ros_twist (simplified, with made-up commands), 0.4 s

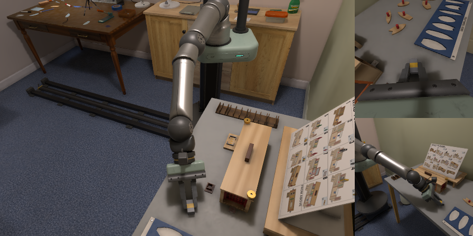R 903 -155 19, 72 10 -69, 14 -99 0, 20. Base. Camera 1229 -146 671, -73 -6 -68, -2 100 -6

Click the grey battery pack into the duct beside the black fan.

twist: {linear: {x: -0.020, y: 0.000, z: 0.040}, angular: {x: 0.00, y: 0.03, z: -0.24}}
gripper: {position: 0.017}
cmd_vel: {linear: {x: 0.000, y: 0.000}, angular: {z: 0.000}}
